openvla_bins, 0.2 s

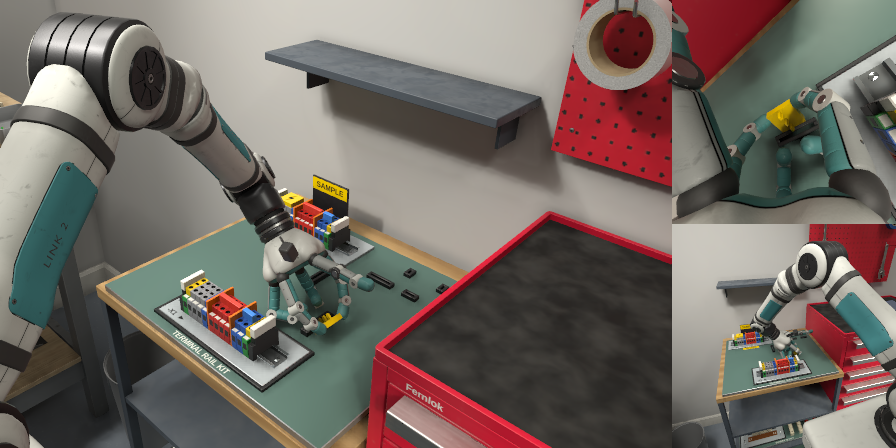R -14 148 958, 50 87 -3, -56 34 76, 104, tips 0 -126 122, 24 -8 148, 16 22 108, -16 22 108, -24 -7 148. Base. Camera 650, 3 -86 -50

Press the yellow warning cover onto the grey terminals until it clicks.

128 128 128 130 127 130 168 128 128 128 128 128 128 128 128 128 128 128 128 128 128 128 128 128 128
